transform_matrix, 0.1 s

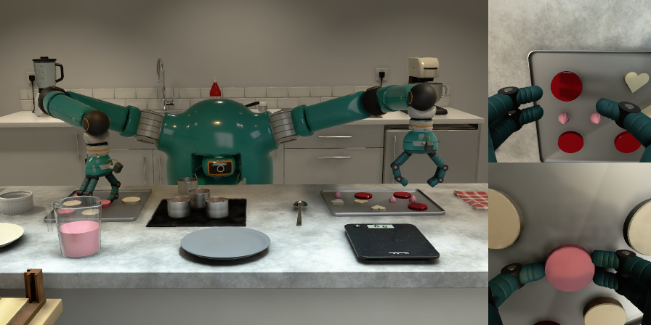R 471 -302 6, 0 1 -100, 88 -47 0, 45, tips 0 -33 130, 12 29 130, -12 31 131. L 517 566 73, 1 0 -100, -2 -100 0, 54, tips 0 36 133, 12 -35 134, -12 -35 134. Base. Camera 2003 127 448, -98 -2 -21, -2 100 -1
right matrix: 0.466 0.885 0.005 0.471 0.885 -0.466 0.006 -0.302 0.008 0.001 -1.000 0.006; gripper: 0.045; thumb: 0.000 -0.033 0.130; index: 0.012 0.029 0.130; middle: -0.012 0.031 0.131
left matrix: 1.000 -0.024 0.007 0.517 -0.024 -1.000 0.003 0.566 0.007 -0.003 -1.000 0.073; gripper: 0.054; thumb: 0.000 0.036 0.133; index: 0.012 -0.035 0.134; middle: -0.012 -0.035 0.134
base: 0.000 0.000 0.000

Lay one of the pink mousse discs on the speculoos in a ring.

right matrix: 0.466 0.885 0.005 0.472 0.885 -0.466 0.007 -0.300 0.008 0.002 -1.000 0.022; gripper: 0.042; thumb: 0.000 -0.031 0.130; index: 0.012 0.027 0.130; middle: -0.012 0.029 0.130
left thumb: 0.000 0.036 0.134
